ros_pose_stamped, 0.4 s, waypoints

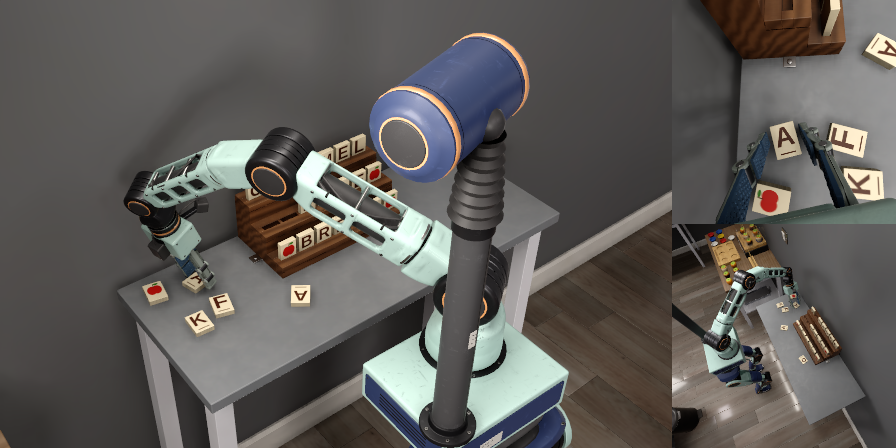R 604 212 27, 8 -33 -94, -97 -26 0, 53. Base. Camera -667 789 1245, 63 -47 -62, -59 -80 0
pose: {position: {x: 0.6041, y: 0.2123, z: 0.0269}, orientation: {x: 0.782, y: -0.599, z: 0.137, w: 0.108}}
gripper: {position: 0.0528}
base: {forward: 0.0000, left: 0.0000, turn_left: 0.000}

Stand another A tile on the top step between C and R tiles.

pose: {position: {x: 0.6041, y: 0.2094, z: 0.0562}, orientation: {x: 0.791, y: -0.605, z: 0.071, w: 0.058}}
base: {forward: -0.0001, left: 0.0006, turn_left: 0.001}
